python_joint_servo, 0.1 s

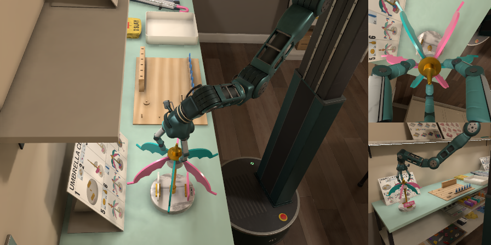R joints -28 45 71 -30 -88 -134, 602 214 279, 0 1 -100, -91 41 0, 67, tips 0 -42 152, 36 21 153, -36 21 153. Torso joints 833. Base. Camera 881 903 1183, -27 -64 -72, -94 32 7
arm.servo_j([-0.487, 0.781, 1.232, -0.529, -1.536, -2.344])
arm.gripper.move(0.067)
arm.move_thumb(0.000, -0.042, 0.152)
arm.move_index(0.036, 0.021, 0.153)
arm.move_middle(-0.036, 0.021, 0.153)
torso.move(0.833)
base.move(0.000, 0.000, 0.000)

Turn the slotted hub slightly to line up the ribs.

arm.servo_j([-0.488, 0.779, 1.172, -0.532, -1.493, -2.318])
